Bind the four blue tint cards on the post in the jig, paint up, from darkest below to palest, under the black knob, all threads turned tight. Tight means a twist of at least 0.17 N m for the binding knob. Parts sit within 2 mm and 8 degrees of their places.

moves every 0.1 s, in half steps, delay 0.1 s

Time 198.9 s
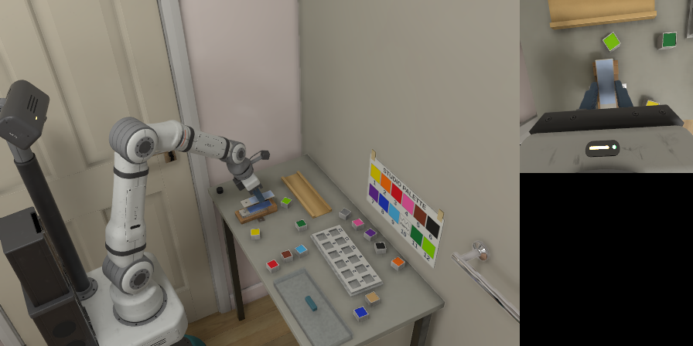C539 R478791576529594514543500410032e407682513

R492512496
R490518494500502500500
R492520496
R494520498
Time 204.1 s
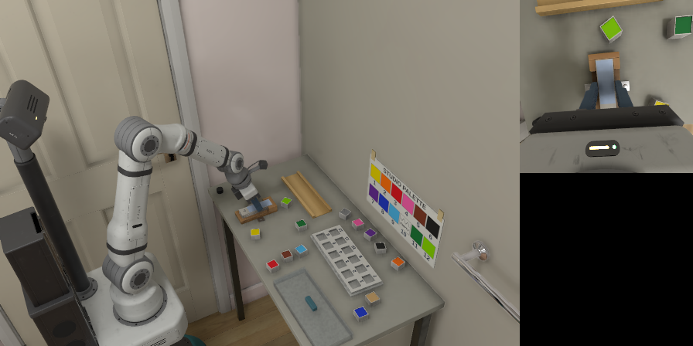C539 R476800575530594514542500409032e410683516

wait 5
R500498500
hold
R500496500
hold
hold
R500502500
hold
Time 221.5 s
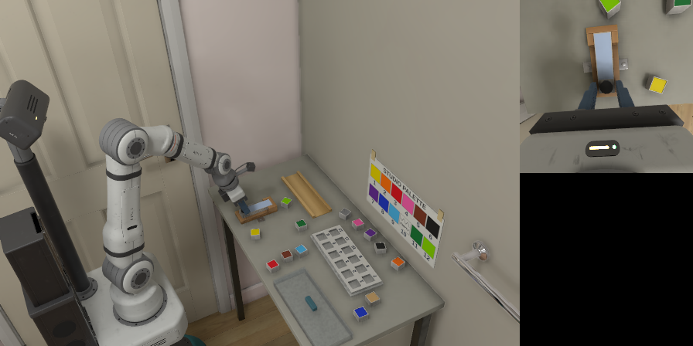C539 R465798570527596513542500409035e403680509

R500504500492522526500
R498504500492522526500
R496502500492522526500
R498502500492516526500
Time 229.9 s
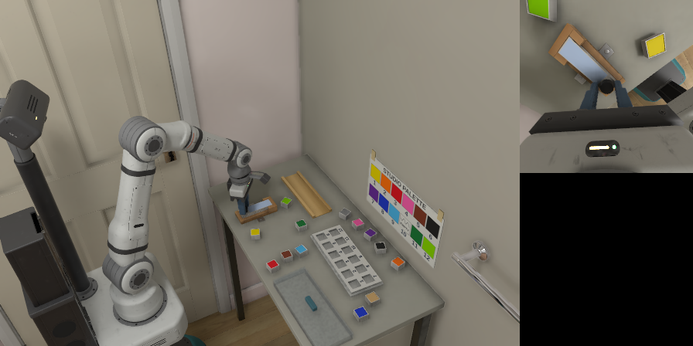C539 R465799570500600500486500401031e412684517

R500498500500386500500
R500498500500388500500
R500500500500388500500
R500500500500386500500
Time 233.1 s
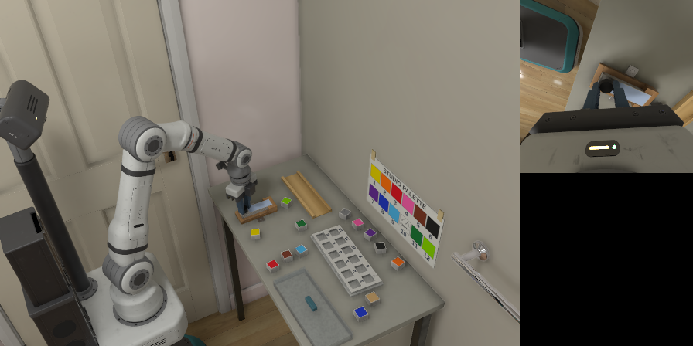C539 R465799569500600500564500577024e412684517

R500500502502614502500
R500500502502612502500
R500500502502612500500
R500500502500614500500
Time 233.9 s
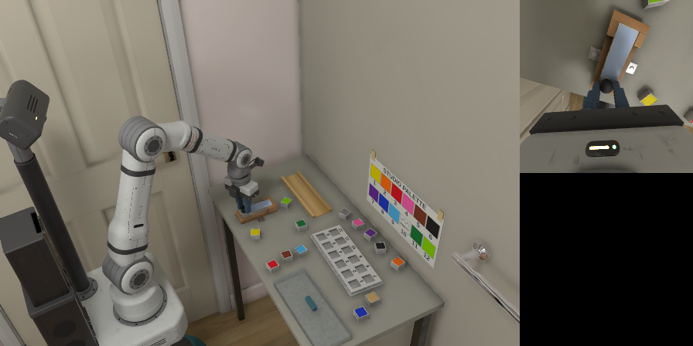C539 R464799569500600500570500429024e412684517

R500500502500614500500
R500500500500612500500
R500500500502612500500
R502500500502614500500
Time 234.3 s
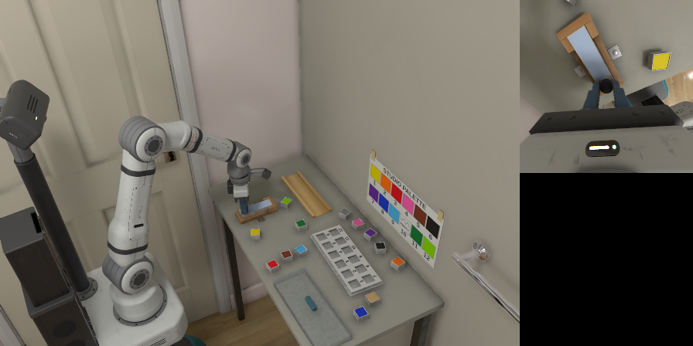C539 R464799570500600500494500400024e412684517

R502500500500614500500
R500500500500612500500
R500500500500612500500
R500500500500614500500
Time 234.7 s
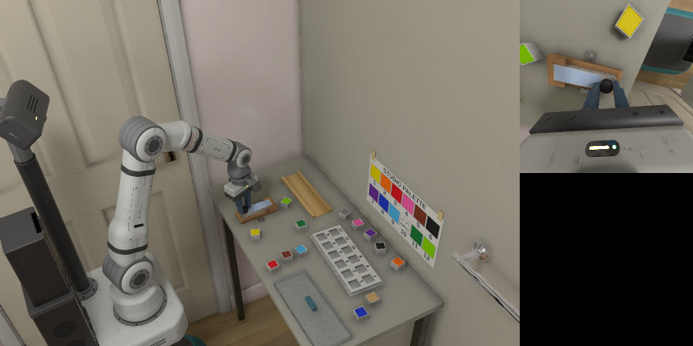C539 R464799570500600500422500437024e412684517

R500500500500614500500
R500500500502610500500
R500500500502600500500
R500500500500584500500
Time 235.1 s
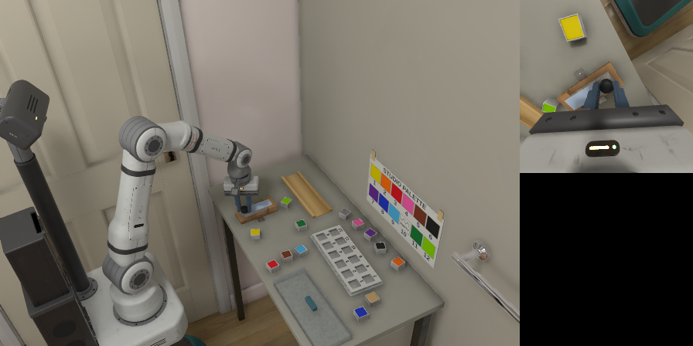C539 R465799570500600500401500514024e412684517

R500500500500550500500
R500500500500518500500
hold
hold
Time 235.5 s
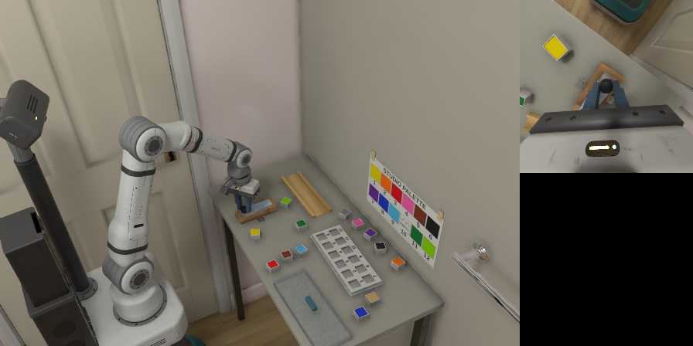C539 R465799570500600500410500544024e412684517

R500500500500500500510
R500500500500500500507
hold
hold
R500500500500494500500
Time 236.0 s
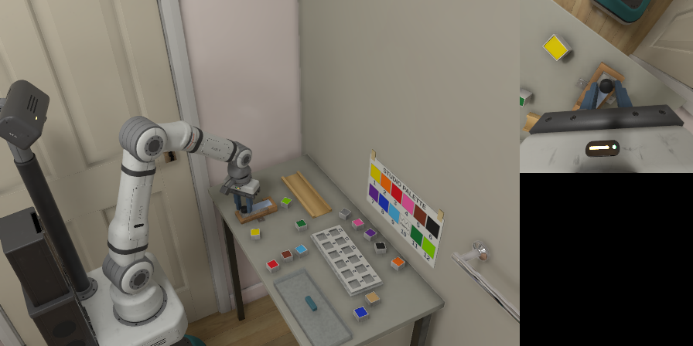C539 R465799570500600500410500544031e412684517

R500500500500466500500
R500500500500434500500
R500498500500408500500
R500498500500394500500
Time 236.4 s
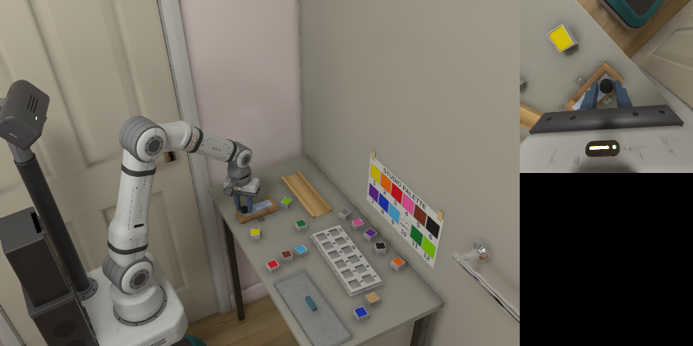C539 R465799570500600500402500520031e412684517

R500500500500388500500
R500500500500388500500
R500500500500388500500
R500498500500386500500
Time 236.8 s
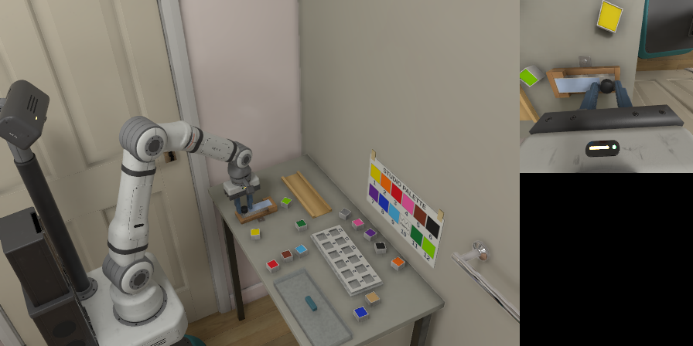C539 R465799570500600500417500444031e412684517

R500500500500386500500
R500500500500388500500
R498500500500388500500
R498498500500386500500
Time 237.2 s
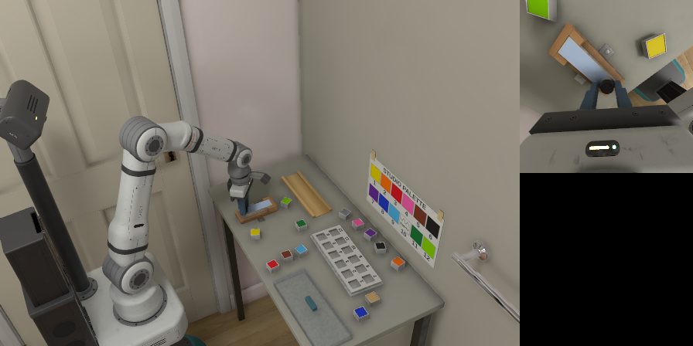C539 R465799570500600500486500401031e412684517

R500500498500386500500
R502500498500388500500
R500500500500388500500
R500500500500388500500
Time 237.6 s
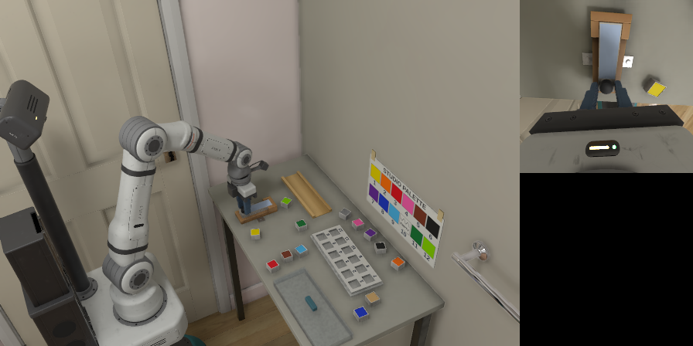C539 R465799569500600500564500423031e412684517

R500500500500388500500
R500498500500386498500
R500498500500386498500
R498500500500388500500
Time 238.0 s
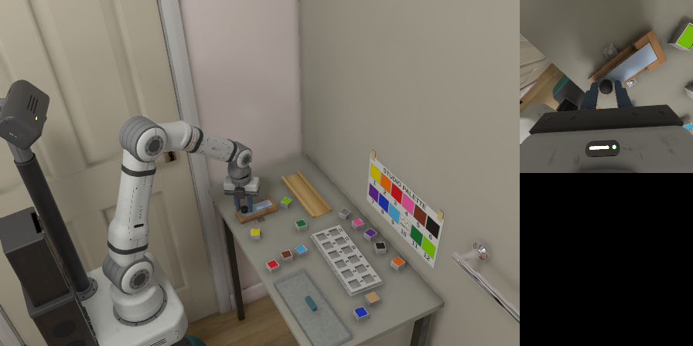C539 R465799570500600500600500496031e412684517

R500500500500388500500
R500500500500386500500
R500500500500386500500
R500500500500388500500
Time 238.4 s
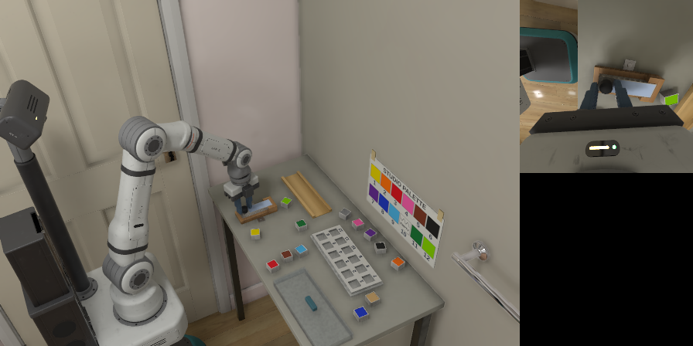C539 R464799570500600500570500572031e412684517

R500500500500388500500
R500498500500390498500
R500498500500400498500
R500500500500416500500
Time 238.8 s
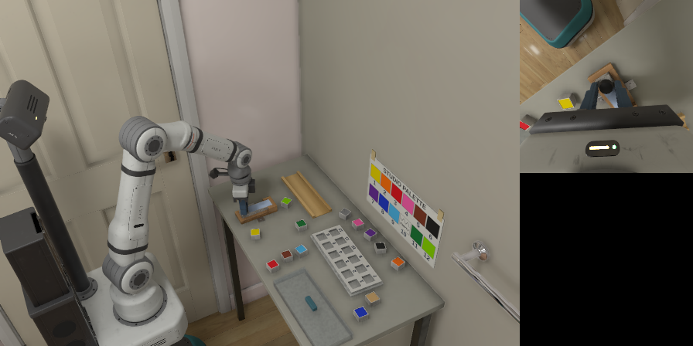C539 R465799570500600500495500600031e412684517

R500500500500450500500
R500500500500482500500
hold
R500500500500500500484
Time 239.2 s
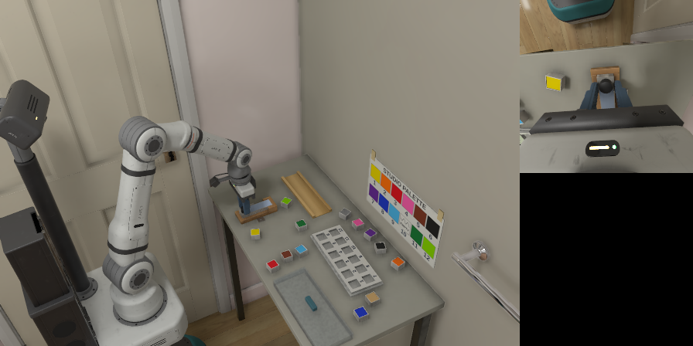C539 R465799570500600500456500590031e412684517

hold
hold
hold
R500500500500506500500
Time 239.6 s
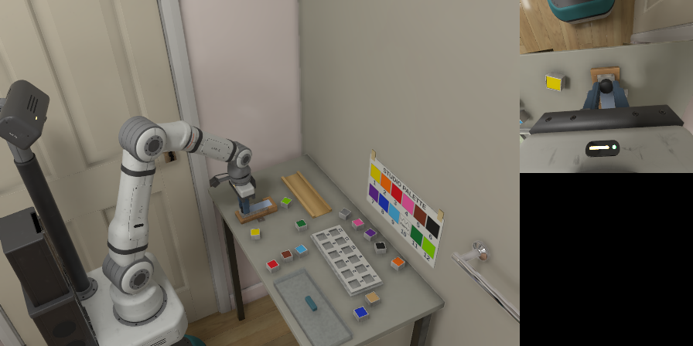C539 R465799570500600500456500590023e412684517

R500500500500534500500
R500500500500568500500
R500500500500592500500
R500500500500606500500
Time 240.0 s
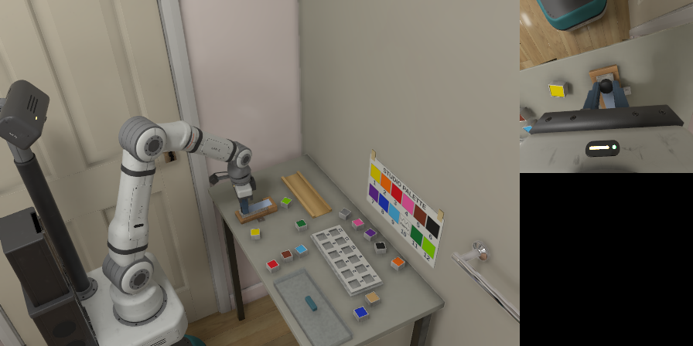C539 R465799570500600500480500598023e412684517

R500500500500612502500
R500500500502612502500
R498500500500612500500
R498500500500614500500
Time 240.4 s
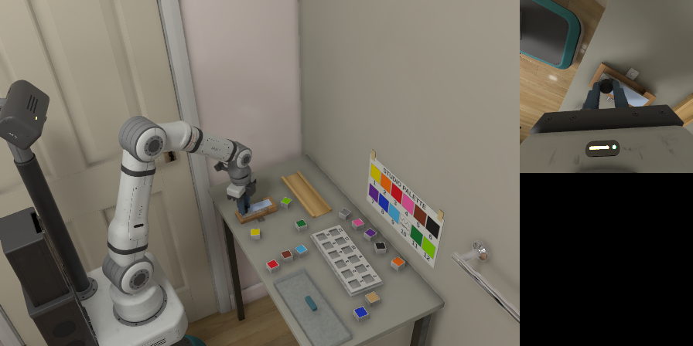C539 R465799569500600500556500583023e412684517

R500500502500614502500
R500500500502612502500
R500500502500612500500
R500500502500614500500
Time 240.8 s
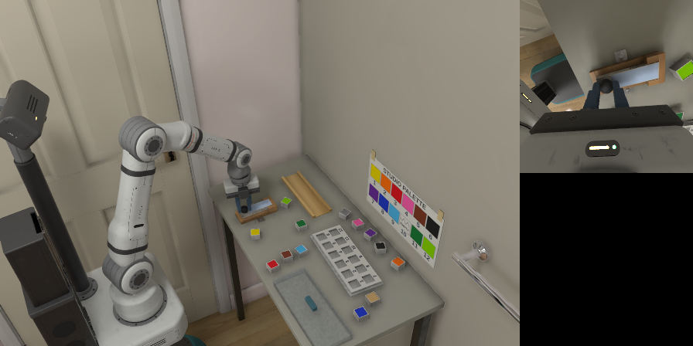C539 R465799569500600500599500514023e412684517

R500500502502614500500
R500500502502612500500
R500500502502612502500
R500500502502614500500
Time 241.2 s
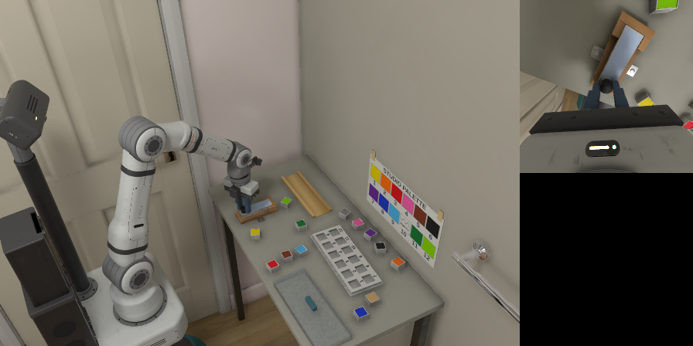C539 R464799569500600500577500436023e412684517

R500500502502614500500
R500500500502612500500
R500500500502612500500
R500500500500614500500
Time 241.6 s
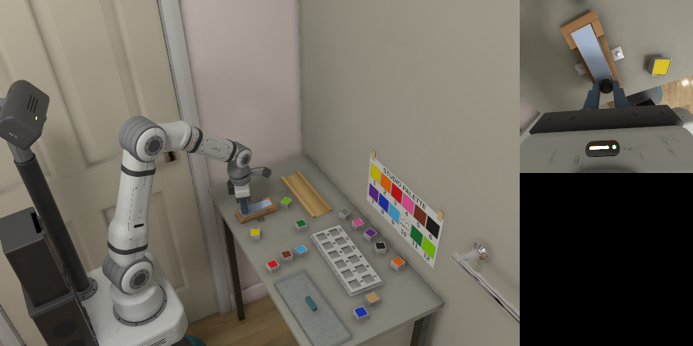C539 R464799570500600500504500400023e412684517

R500500500500614500500
R500500500500612500500
R500500500502612500500
R500500500500612500500
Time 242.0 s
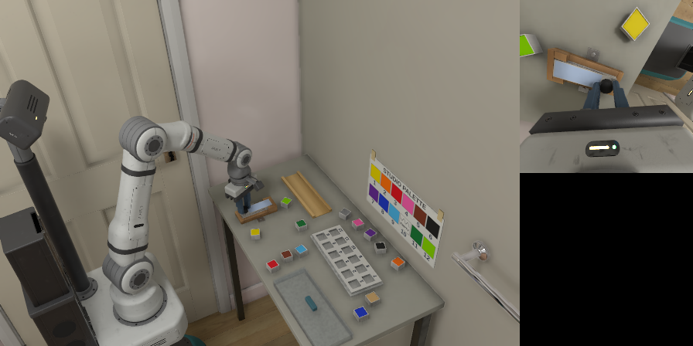C539 R464799570500600500429499430023e412684517

R500500500500614500500
R500500500500612500500
R500500500500600500500
R500500500500584500500
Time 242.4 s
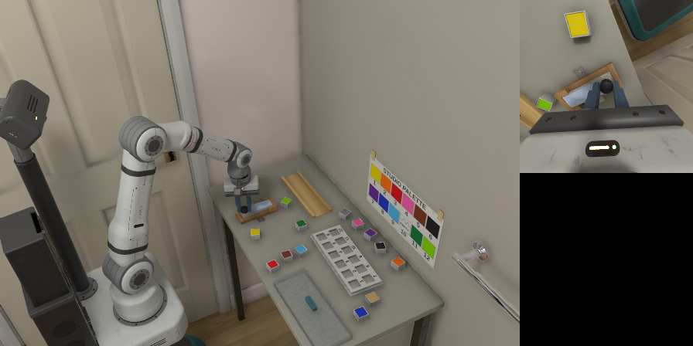C539 R465799570500600500400500505023e412684517

R500500500500550500500
R500500500500518500500
hold
hold
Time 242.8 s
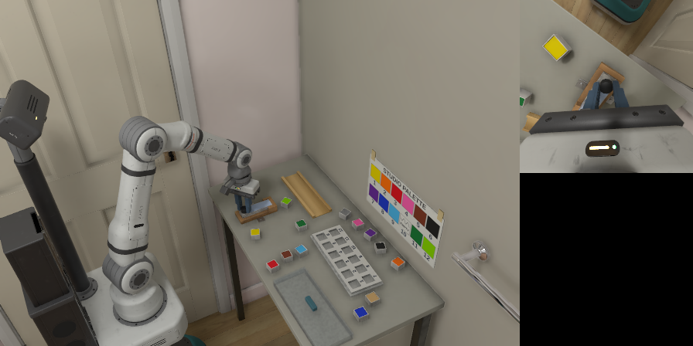C539 R465799570500600500410500544023e412684517

R500500500500500500510
R500500500500500500508
hold
hold
R500500500500496500500
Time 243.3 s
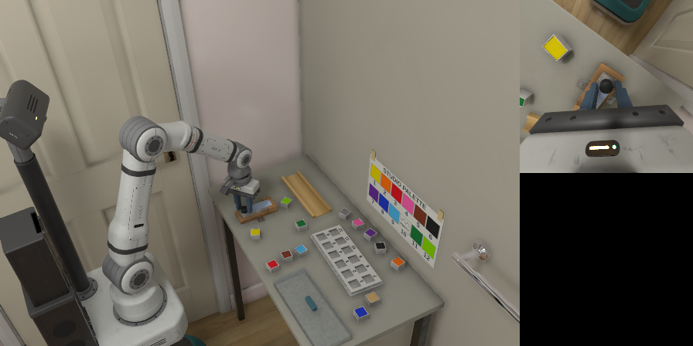C539 R465799570500600500410500544031e412684517

R500500500500480500500
R500500500500458500500
R500500500500426500500
R500498500500400500500
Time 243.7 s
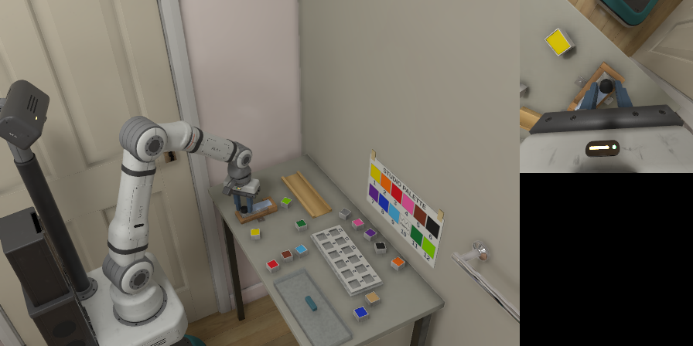C539 R465799570500600500404500530031e412684517

R500498500500390500500
R500500500500388500500
R500500500500388500500
R500500500500386500500
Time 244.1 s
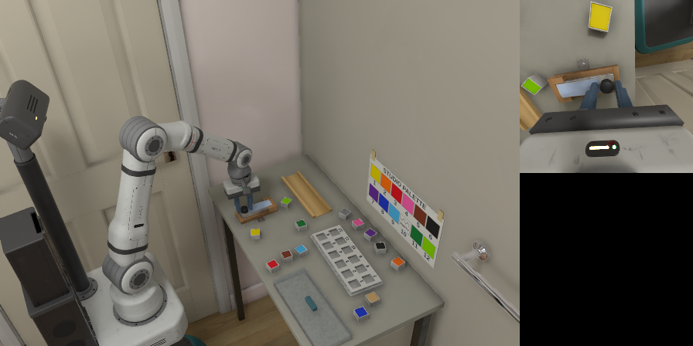C539 R465799570500600500411500454031e412684517

R500498500500386500500
R500500500500388500500
R500500500500388500500
R498500500500386500500
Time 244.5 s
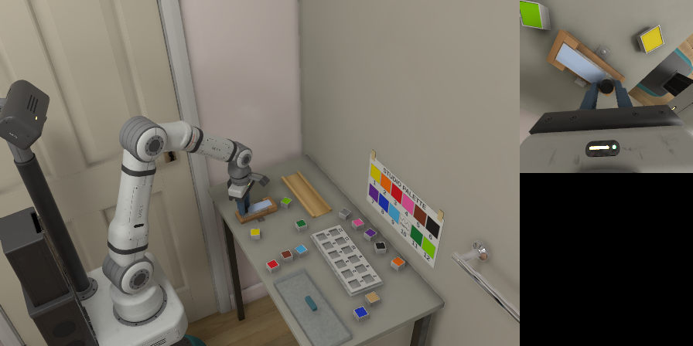C539 R465799570500600500474500403031e412684517

R498500500500386500500
R500500500500388500500
R500500498500388500500
R500498498500388500500
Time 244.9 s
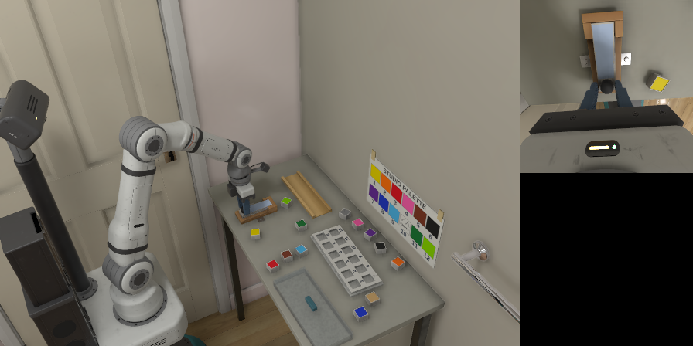C539 R464799570500600500554500416031e412684517

R500498500500388500500
R500500500500386498500
R500500500500386498500
R500498500500388500500
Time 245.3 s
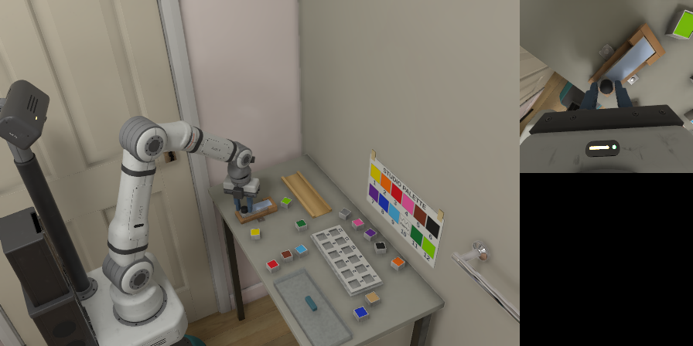C539 R465799570500600500599500484031e412684517

R500500500500388500500
R500500500500392500500
R500500500500412500500
R500500500500440500500
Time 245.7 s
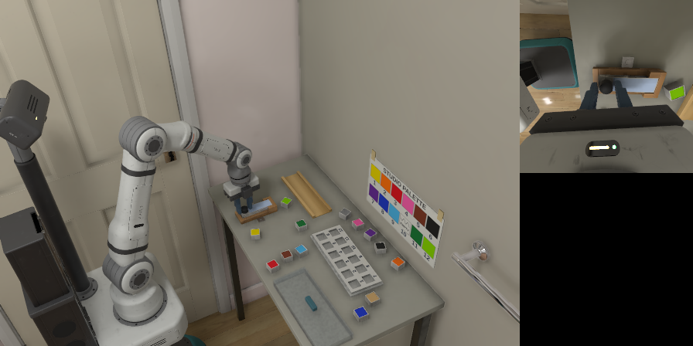C539 R464799570500600500579500561031e412684517

R500500500500468500500
hold
hold
R500500500500502500484
